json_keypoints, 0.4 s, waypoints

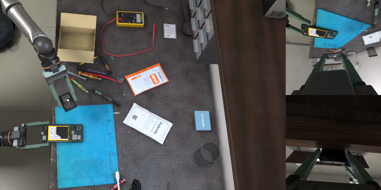R 531 -206 0, 94 1 35, -1 100 0, 80. L 613 -120 149, 38 -72 -58, 89 46 0, 49. Camera 652 -666 1574, 16 37 -91, 99 -5 16
{"right": {"points": [419.1, -207.0, -42.5, 531.7, -256.0, 0.0, 530.9, -156.0, -0.2]}, "left": {"points": [567.8, -33.1, 218.6, 643.9, -103.9, 149.4, 582.5, -136.2, 149.6]}}

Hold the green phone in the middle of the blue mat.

{"right": {"points": [378.1, -207.2, -31.3, 490.8, -255.1, 12.1, 492.5, -155.5, 2.5]}, "left": {"points": [567.8, -33.1, 218.7, 642.7, -104.5, 149.4, 583.6, -135.5, 149.6]}}
